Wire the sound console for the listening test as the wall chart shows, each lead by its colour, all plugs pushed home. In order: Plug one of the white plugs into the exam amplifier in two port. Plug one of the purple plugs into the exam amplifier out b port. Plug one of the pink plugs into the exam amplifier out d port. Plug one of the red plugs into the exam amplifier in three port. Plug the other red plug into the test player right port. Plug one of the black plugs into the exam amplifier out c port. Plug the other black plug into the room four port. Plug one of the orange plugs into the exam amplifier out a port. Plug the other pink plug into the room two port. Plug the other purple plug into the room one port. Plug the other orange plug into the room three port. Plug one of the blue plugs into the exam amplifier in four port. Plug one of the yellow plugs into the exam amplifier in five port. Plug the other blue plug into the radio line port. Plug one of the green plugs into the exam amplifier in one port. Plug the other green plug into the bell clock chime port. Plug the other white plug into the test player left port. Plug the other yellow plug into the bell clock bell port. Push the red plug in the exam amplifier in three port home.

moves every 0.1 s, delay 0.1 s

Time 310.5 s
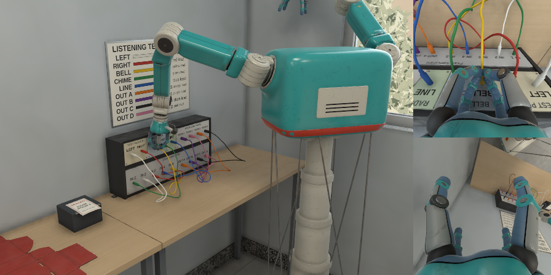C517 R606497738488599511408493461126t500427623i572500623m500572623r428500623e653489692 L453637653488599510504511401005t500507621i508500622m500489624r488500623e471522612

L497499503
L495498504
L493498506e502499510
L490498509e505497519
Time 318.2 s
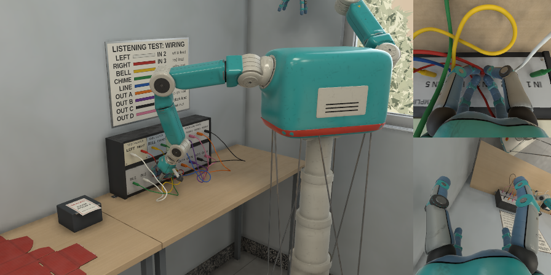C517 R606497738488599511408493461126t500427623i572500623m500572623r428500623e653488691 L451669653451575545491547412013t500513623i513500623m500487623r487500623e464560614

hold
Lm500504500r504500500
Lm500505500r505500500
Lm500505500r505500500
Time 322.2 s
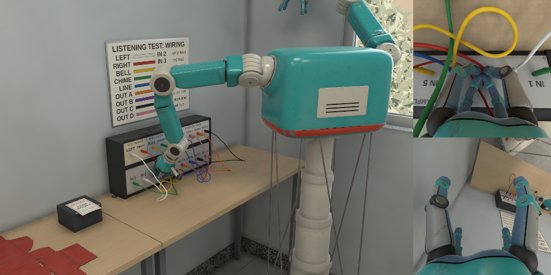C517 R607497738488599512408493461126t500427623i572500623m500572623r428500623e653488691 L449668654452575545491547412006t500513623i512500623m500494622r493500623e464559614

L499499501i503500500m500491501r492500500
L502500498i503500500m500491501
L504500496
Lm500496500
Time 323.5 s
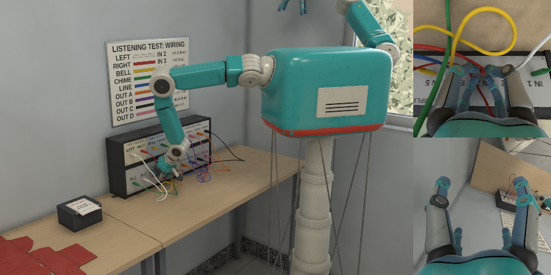C517 R606497739488599511408493461126t500427623i572500623m500572623r428500623e653488692 L450668653451574546491548413020t500516623i516500623m500483624r485500623e464560611

L501499499m500502499e501507481
Lm500502500e501506483
L500499499e502507484
Le502507485
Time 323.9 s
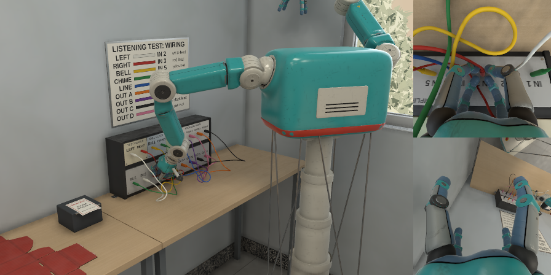C517 R606497738488599511408493461126t500427623i572500623m500572623r428500623e652489691 L450668653451574545490547412018t500516623i515500623m500485623r485500623e464563603

L500500499500499499500e503508483
Lm500499500e503508484
L500499499e504509483
Le505511482
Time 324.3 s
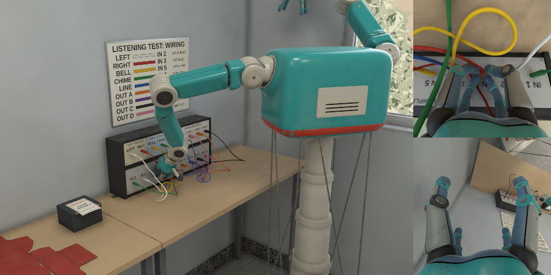C517 R606497738488599511408493461126t500427623i572500623m500572623r428500623e653488691 L450668653451575545491547412017t500516623i515500623m500486623r485500623e466566596

L500499499e505509482
L500499499e506511483
Le507512482
L500499499e508513482
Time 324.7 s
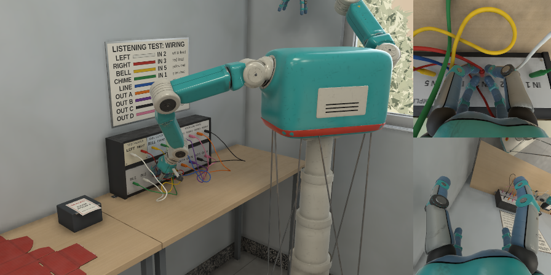C517 R606497738488599511408493461126t500427623i572500623m500572623r428500623e653488691 L450668653451575545491547412018t500516623i515500623m500485623r485500623e468570588

Le509514482
Le510515482
Le512517482
Le513517483
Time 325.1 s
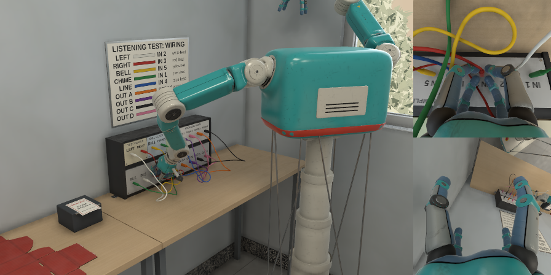C517 R606497738488599511408493461126t500427623i572500623m500572623r428500623e652489691 L450668653451575545491547412018t500516623i515500623m500485623r485500623e472576581

L500499499e514518483
Le516520484
Le517520485
Le518520486
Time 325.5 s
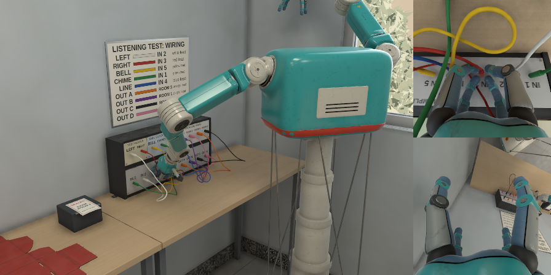C517 R606497738488599511408493461126t500427623i572500623m500572623r428500623e653489691 L450668653451575545491547412018t500516623i515500623m500485623r485500623e478584573

Le520522487
Le521523489
L501500499e522522491
L502499499t500506500i507500500m500494500r494500500e521519493
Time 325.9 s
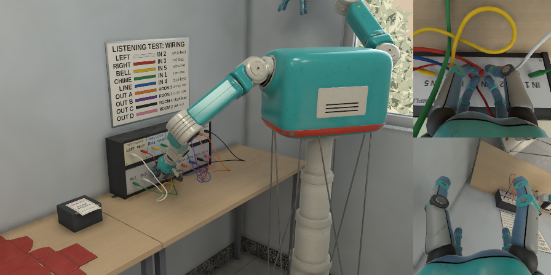C517 R606497738488599511408493461126t500427623i572500623m500572623r428500623e652489691 L450668653451575545491547412018t500516623i515500623m500485623r485500623e486593568

L503497497t500507500i508500500m500493500r493500500e514511494
L505494495e506501492
L507488489i505500500m500495500e503493487
L509483481i504500500m500498500e504486480
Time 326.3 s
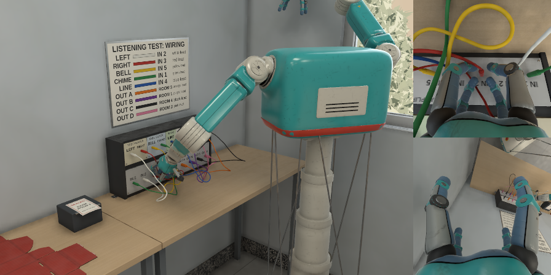C517 R606497739488599511408493461126t500427623i572500623m500572623r428500623e653488691 L451667652451575545490547412029t500522623i521500623m500479623r479500623e492597564

L510481471501499500500e507480472
L510476464i500500501e509473467
L510464462499500499500i499500500e507461465
L511453464498500498500i498500500e501447468
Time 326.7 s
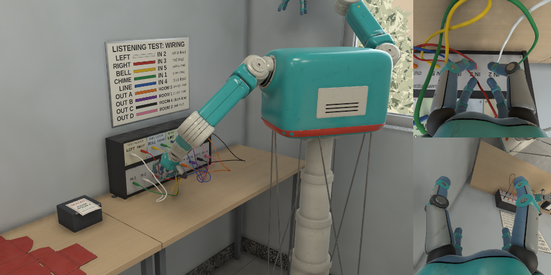C517 R606497738488599511408493461126t500427623i572500623m500572623r428500623e652489691 L456659641451574545491547412032t500522623i525500623m500477623r478500623e495588553

L512446469495500495500e492433477
L513444474492499491500e495437484
L511446481490499489500e509465484
L509449485489500488500e516492486
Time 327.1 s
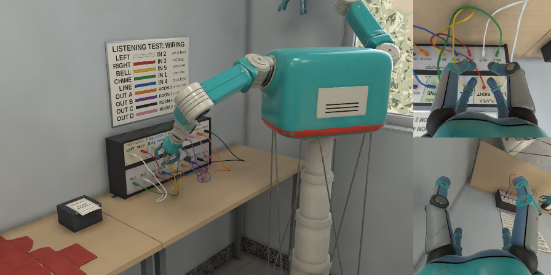C517 R606497738488599511408493461126t500427623i572500623m500572623r428500623e652489691 L462638627457581539495541409032t500522623i523500623m500477623r478500623e494562542

L506447488488500486500e507498494
L504444492486500484500e492501506
L502452496488501485500e485504513
L501466498492501489500e487507512
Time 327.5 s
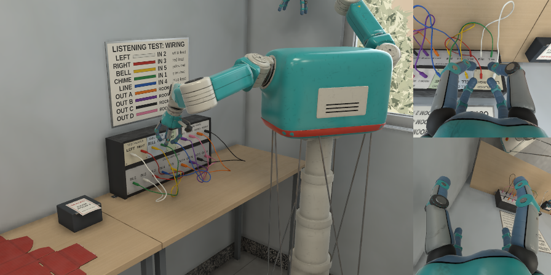C517 R606497738488599512408493461126t500427623i572500623m500572623r428500623e653488691 L465615621475594522502523403032t500522623i523500623m500477623r478500623e496559539

L500481498495500494500e491506509
hold
hold
hold
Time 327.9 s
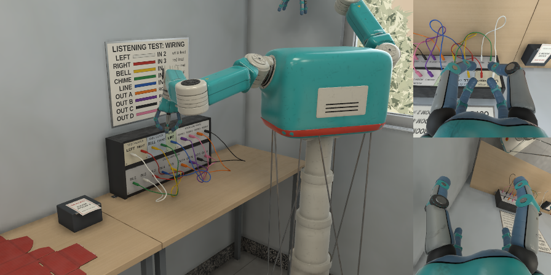C517 R606497738488599511408493461126t500427623i572500623m500572623r428500623e653488691 L466606620485598514503514401032t500522623i523500623m500477623r478500623e493561543

hold
hold
hold
hold
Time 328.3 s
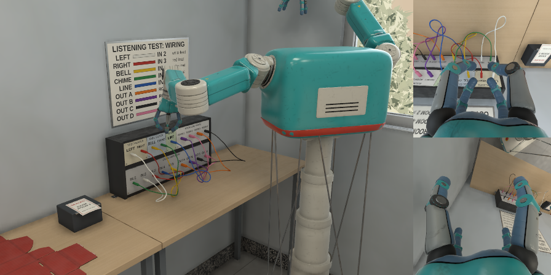C517 R606497738488599511408493461126t500427623i572500623m500572623r428500623e653488691 L466606620485598514503514401032t500522623i523500623m500477623r478500623e492561543

hold
hold
hold
hold
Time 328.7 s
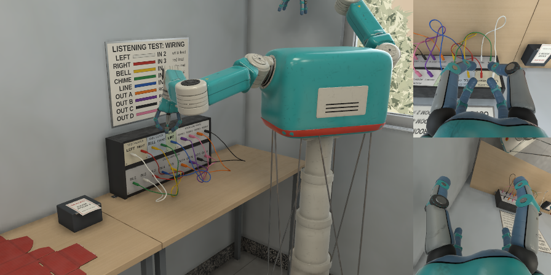C517 R606497738488599511408493461126t500427623i572500623m500572623r428500623e653488691 L466606620485598514503514401032t500522623i523500623m500477623r478500623e492561543

done
